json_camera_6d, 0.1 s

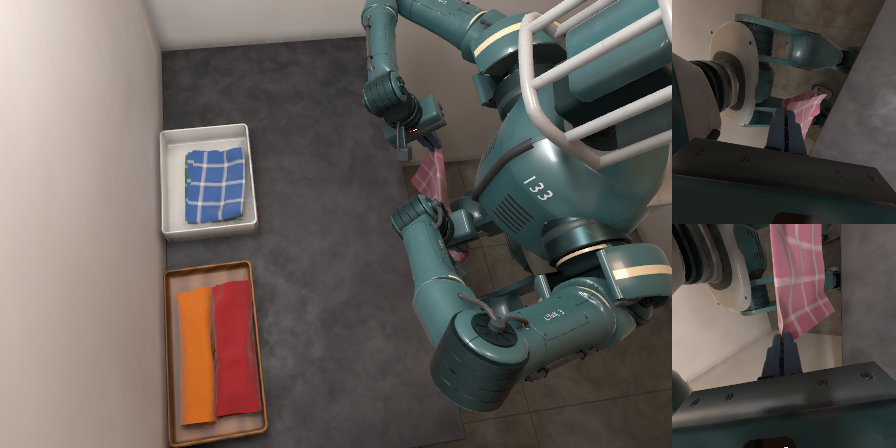R 201 -165 1070, 56 30 77, -82 35 45, 3. L 235 40 982, 53 23 82, -83 33 45, 2. Camera 1063, 6 -42 -91
{"right": {"position": [0.201, -0.165, 1.070], "rotation": [0.130, 0.887, -0.442, -0.821, 0.347, 0.454], "gripper": 0.003}, "left": {"position": [0.235, 0.040, 0.982], "rotation": [0.167, 0.915, -0.368, -0.831, 0.331, 0.447], "gripper": 0.002}}

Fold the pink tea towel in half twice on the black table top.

{"right": {"position": [0.204, -0.154, 1.094], "rotation": [0.130, 0.886, -0.446, -0.810, 0.354, 0.467], "gripper": 0.003}, "left": {"position": [0.237, 0.050, 1.006], "rotation": [0.167, 0.916, -0.364, -0.822, 0.333, 0.461], "gripper": 0.000}}
